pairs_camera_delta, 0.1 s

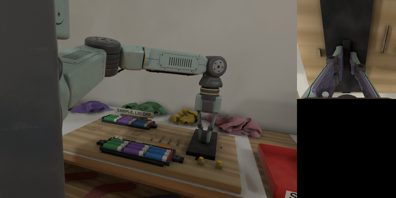R 200 131 721, -5 98 20, -94 -12 33, 14. Base. Camera 316, 5 -98 -20

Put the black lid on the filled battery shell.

position x=+1 y=-9 z=-1 rotation rx=+0.1 ry=+0.1 rz=+0.0 grip=-5 | base forward=+0 left=+0 turn_left=+0.0
